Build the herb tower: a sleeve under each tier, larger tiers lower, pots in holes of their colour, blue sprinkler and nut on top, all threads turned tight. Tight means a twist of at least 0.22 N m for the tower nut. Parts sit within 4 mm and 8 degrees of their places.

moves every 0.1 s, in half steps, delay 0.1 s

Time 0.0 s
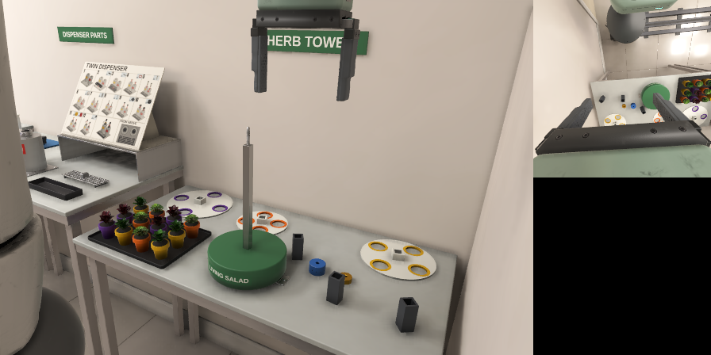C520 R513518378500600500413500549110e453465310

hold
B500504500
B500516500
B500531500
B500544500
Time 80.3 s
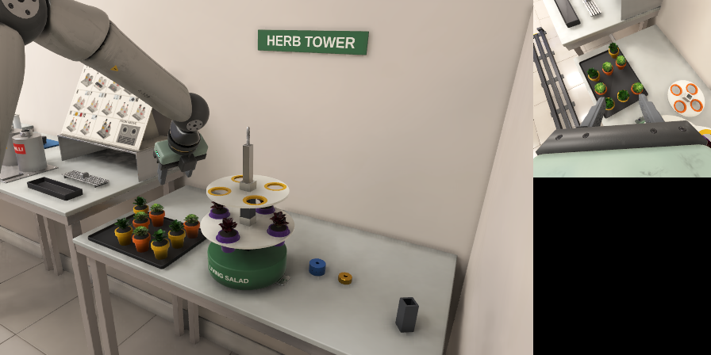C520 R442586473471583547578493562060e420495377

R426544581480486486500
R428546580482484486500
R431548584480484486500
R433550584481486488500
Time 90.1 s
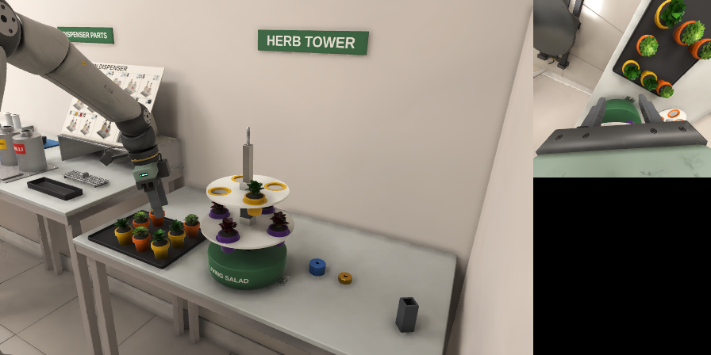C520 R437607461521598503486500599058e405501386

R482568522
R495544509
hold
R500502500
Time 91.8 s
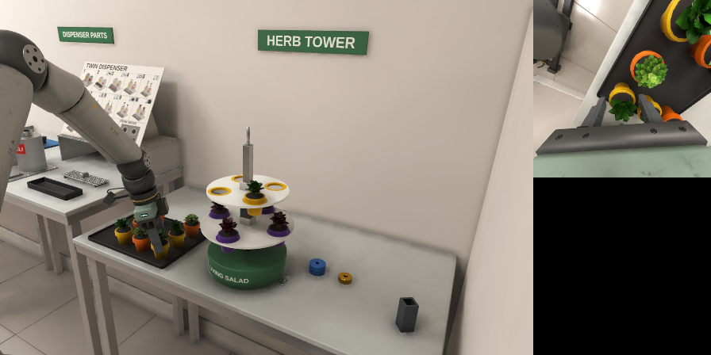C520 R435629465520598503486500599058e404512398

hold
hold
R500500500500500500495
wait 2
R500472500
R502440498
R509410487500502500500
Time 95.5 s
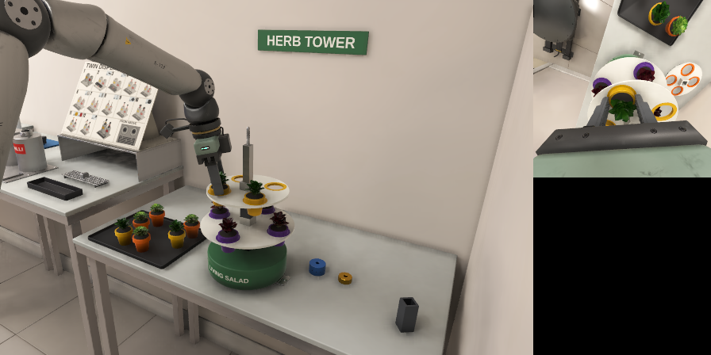C520 R477583451520598500498500600046e418496379

hold
hold
hold
R500496500
R496470500
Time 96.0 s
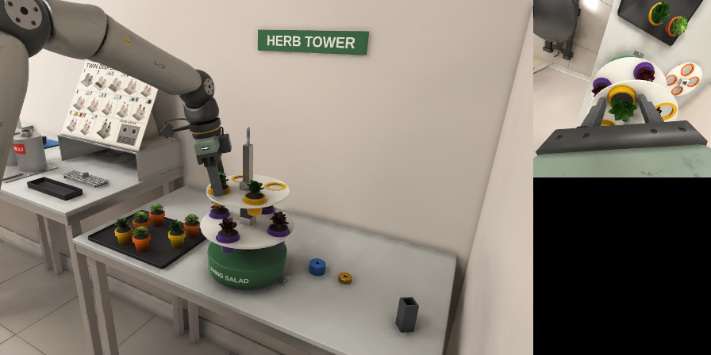C520 R477583451520598500498500600059e418496379

R490444501
R480436504
R467446510
R438478525500498500500
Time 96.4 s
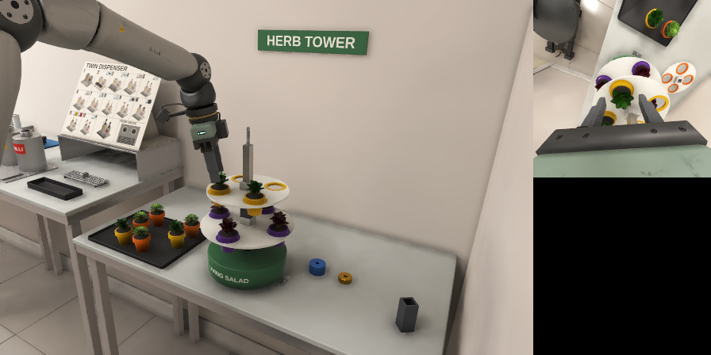C520 R474574451520598501499500600059e417494376

R410510538500496500500
R394536546500494500500
R392548546500494500500
R394558546500494500500
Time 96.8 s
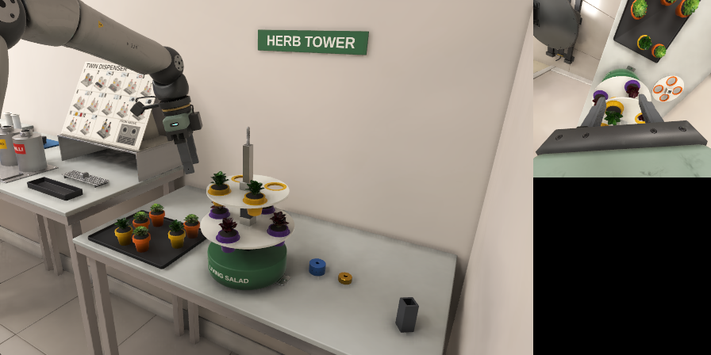C520 R457574458520598501496500600059e412495377

R396562546500494500500
R398566545500494500500
R402568545500496500500
R404572543500496500500
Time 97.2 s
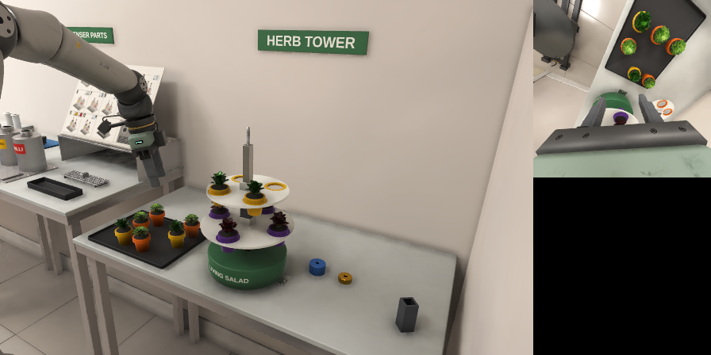C520 R434587468520598502491500600059e403500384

R406576541500494500500
R412582540500494500500
R420586537500494500500
R445576526
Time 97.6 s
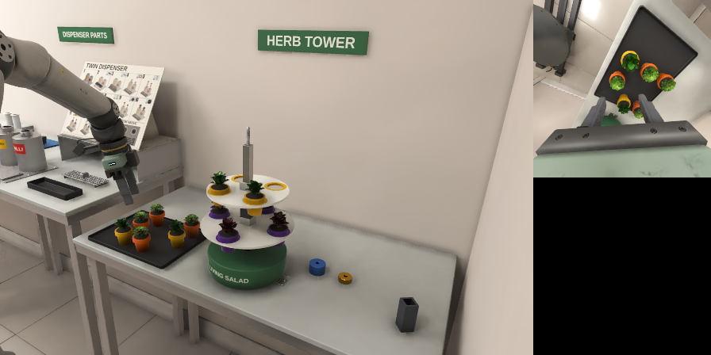C520 R413604477521598502488501599059e395509394

R467558514
R489530505
R496510500
R500500500
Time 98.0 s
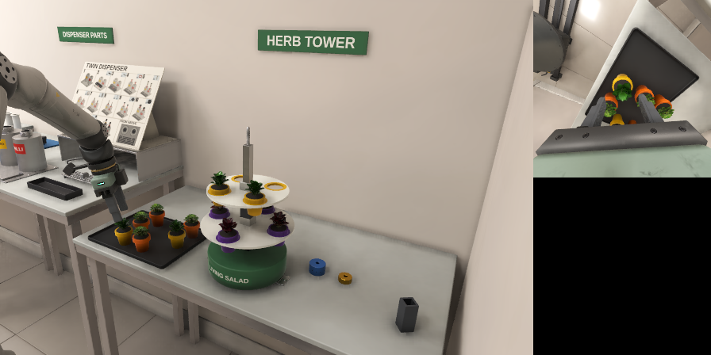C520 R405617481521598502486501599059e390517400

hold
hold
R502524502
R504550502
R504560502
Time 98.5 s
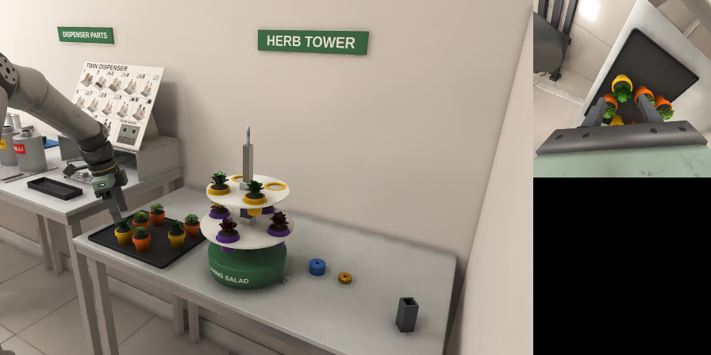C520 R405619481521598503486500599059e390517401

R502550502502500500500
R502530500
hold
hold
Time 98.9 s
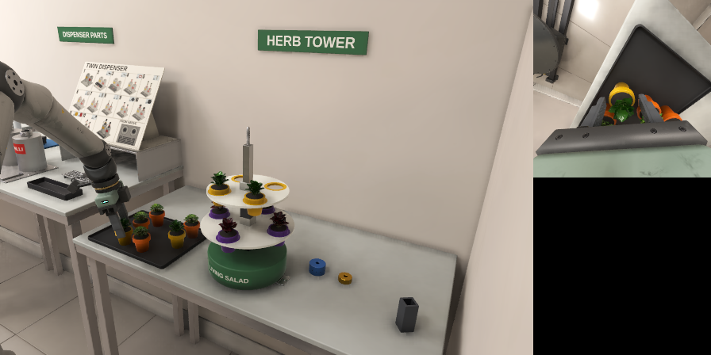C520 R405629481521598503486500599059e389522404

R500500500500500500483
hold
hold
hold
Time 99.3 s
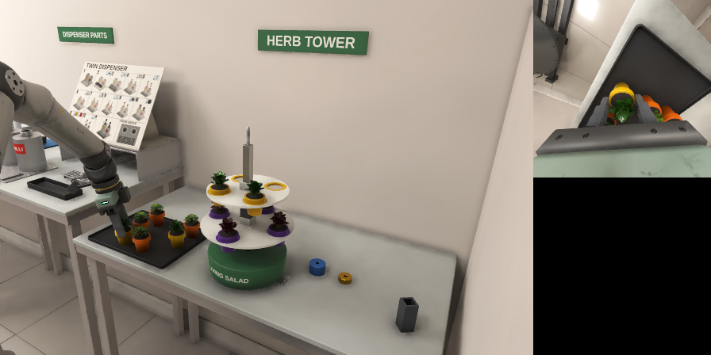C520 R405629481521598503486500599046e389522404

hold
R500500502500500500495
hold
R500500500
hold
R500494500
R500472500
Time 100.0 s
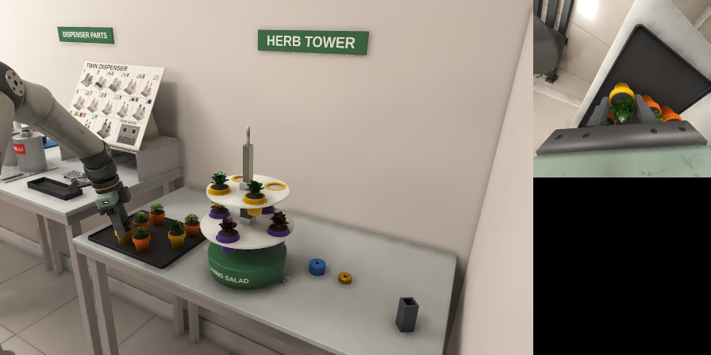C520 R405629481521598503486500599046e389522404

R502444500
R510414499
R522394498
R540388494500504500500
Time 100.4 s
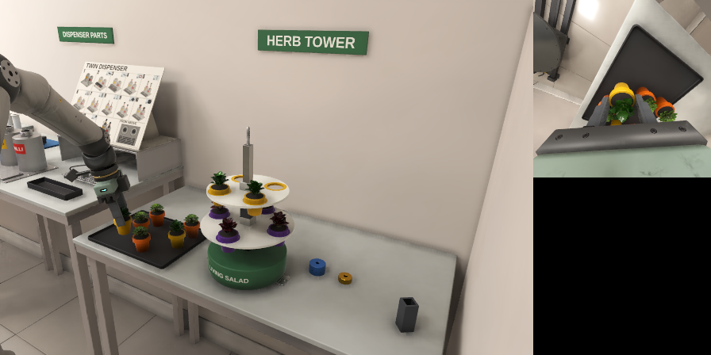C520 R406618482521598503486500599046e391517400

R555394492500508500500
R571404490498510500500
R583412489498514500500
R593422486500514500500
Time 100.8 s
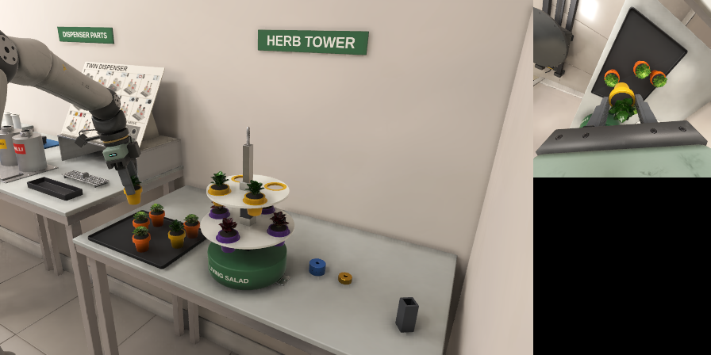C520 R420592480521598502492500600046e399507392

R597430485500514500500
R605436486500516500500
R609444488500514500500
R611450486500514500500
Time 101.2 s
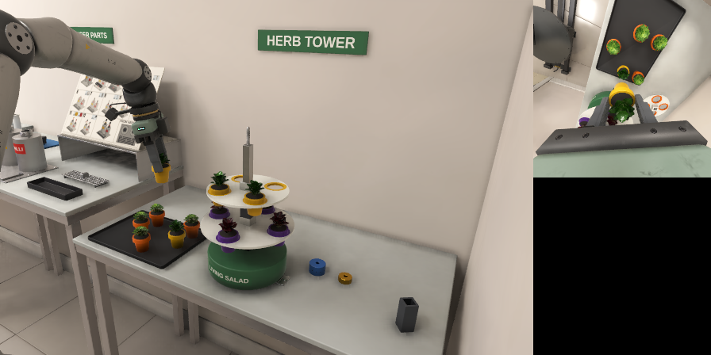C520 R442577477520598499504500600046e409504391

R613456486500516500500
R615464487500516498500
R617472487500516498500
R615484487500516500500
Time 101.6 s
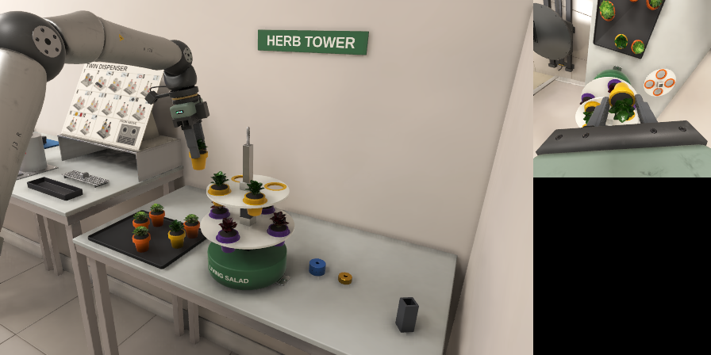C520 R464569474520598497514500599046e417506393

R607498488500514500500
R576518494500510500500
R542532497
R516524498
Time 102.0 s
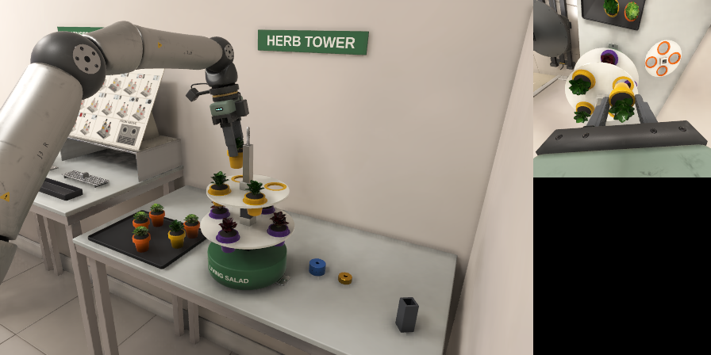C520 R487569472519598495525500597046e429513398

hold
hold
hold
hold
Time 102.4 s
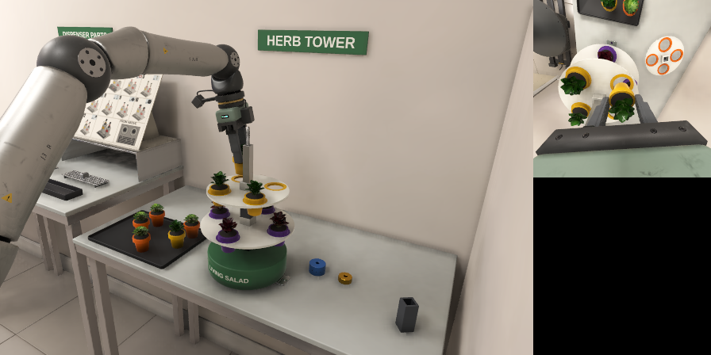C520 R488571472520598495524500597046e429513398

R500518500
R502538500
R502546500
R500540500
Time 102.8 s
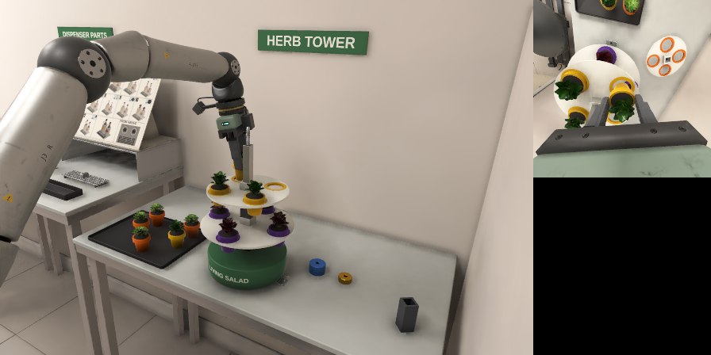C520 R489578472520598495524500597046e429514398

R498532500
R500524500
R500512500
R500504500
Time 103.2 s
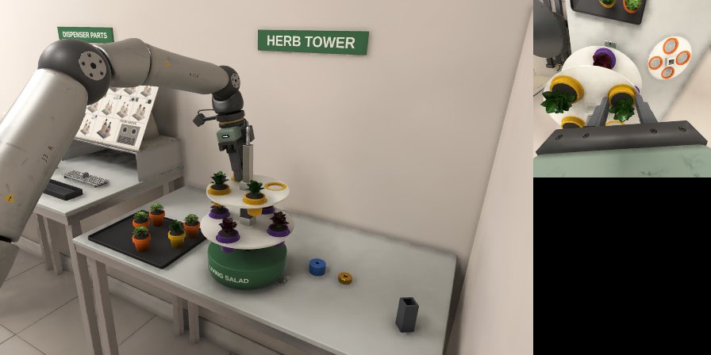C520 R489583472520598495524500597046e429514399

hold
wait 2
R500500500502500500513
hold
hold
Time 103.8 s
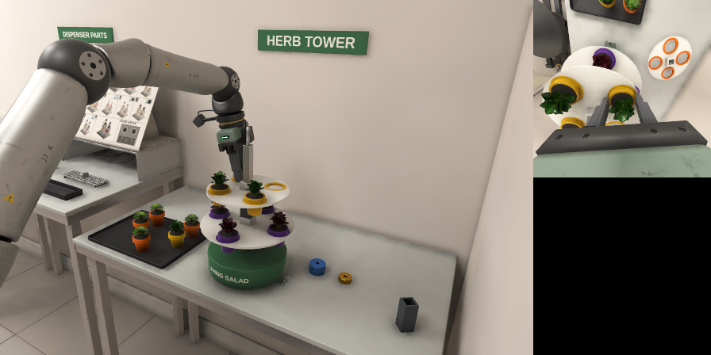C520 R488583472520598496524499597059e428514399

hold
R498486500
R496460500
R490442503500502500500
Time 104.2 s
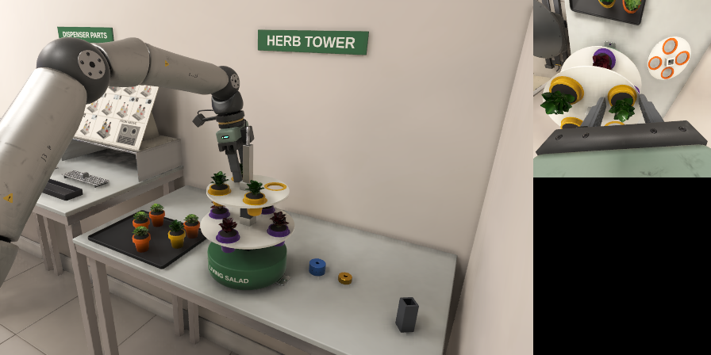C520 R488581472520598496524499597059e428513398

R484438504500504500500
R468458505502512504500
R446492506507524509500
R427530510511534513500
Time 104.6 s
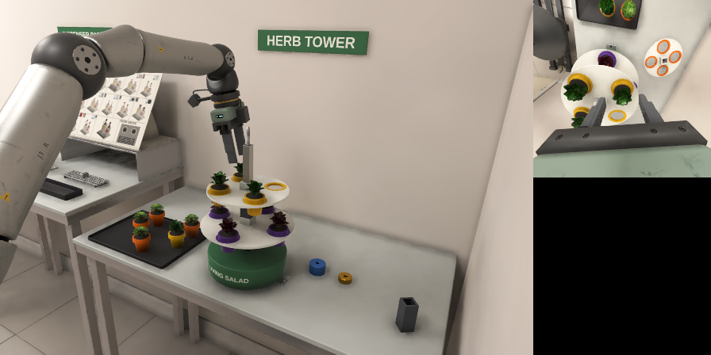C520 R483570473518598496531498595059e426511396

R413558514514544517500
R411576512514550519500
R413584512516550518500e462492498
R417586513516548518500
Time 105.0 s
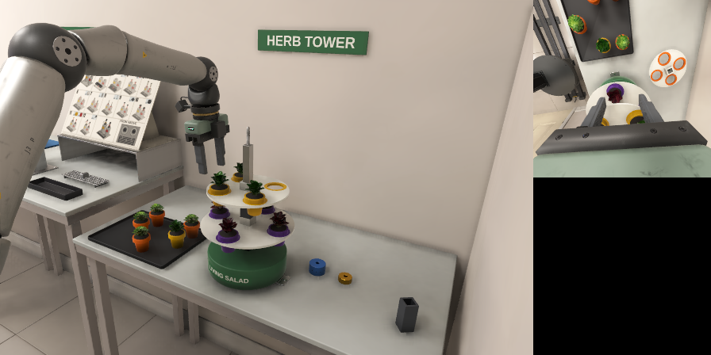C520 R467582475507600501558495582059e420509395

R423590513516548518500
R431594512514546519500
R439596511514544517500
R453588509511536513500
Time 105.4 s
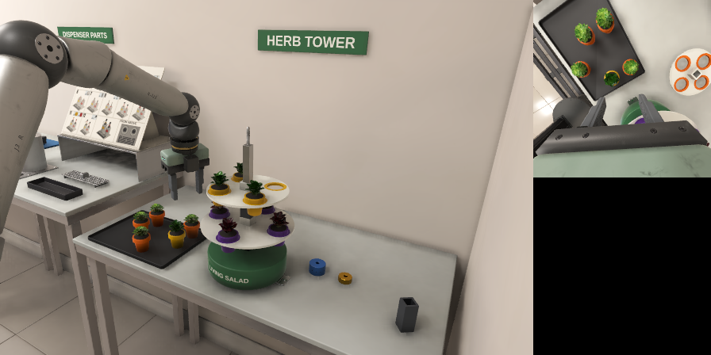C520 R448604478494599514586498551059e413510396

R472568505507520507500
R488542503502508504500
R496518500
hold
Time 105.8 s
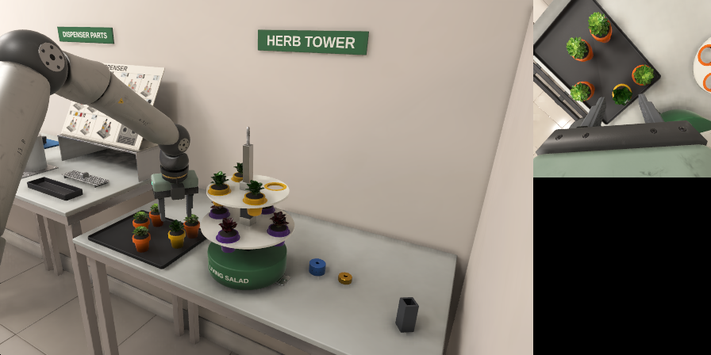C520 R442617479492598519592500539059e412512399

R500498500
hold
hold
hold
R500526502
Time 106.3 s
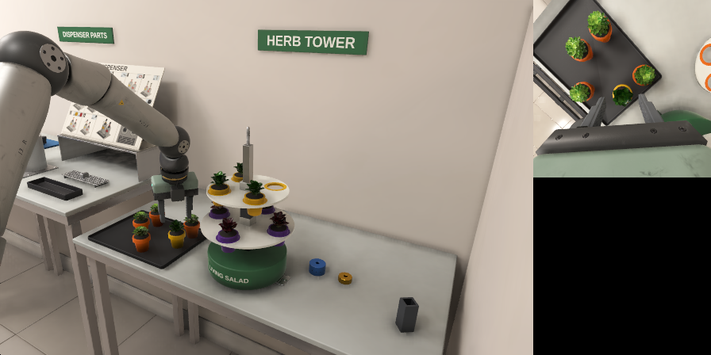C520 R442617479492598519592500539059e412512399

R498552504
R498560504
R498550502
R500530502
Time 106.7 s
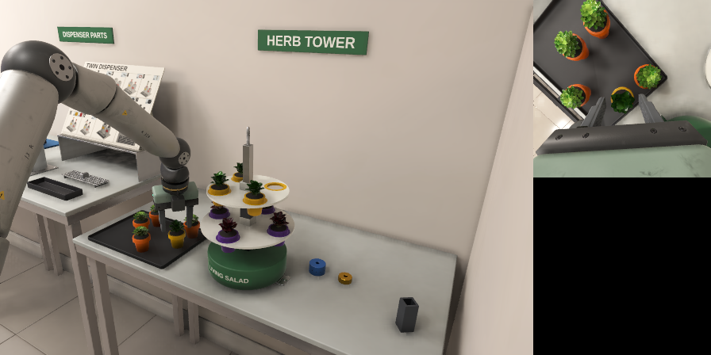C520 R442627479492598519592500539059e413517403

hold
hold
R500500500500500498483
hold
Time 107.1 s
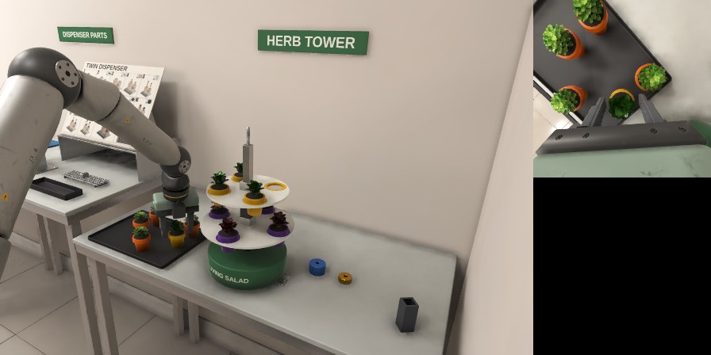C520 R442629480492598519592500539057e413518404

hold
hold
R498500500500500500495
hold
R500500500
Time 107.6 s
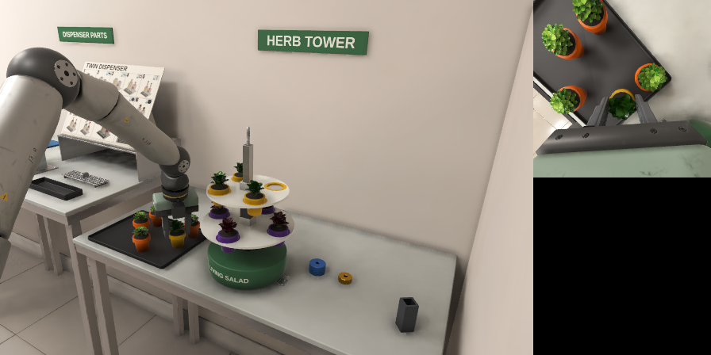C520 R442630480493598519592499539046e413518404

hold
hold
R500470500
R500436498
R505402489
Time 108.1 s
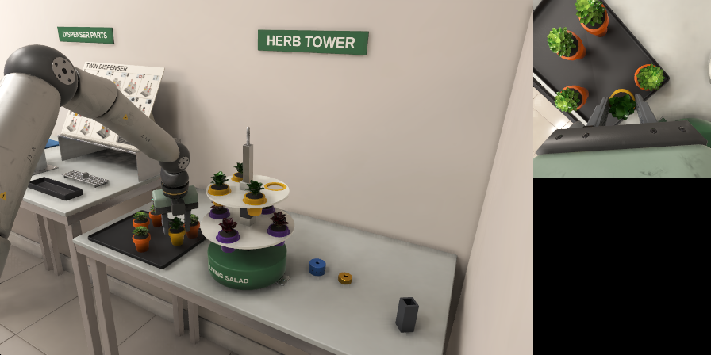C520 R442623479492598519592499539046e412515401

R514386478
R520378464500498502500
R525380453500494502500
R534386446500490500500
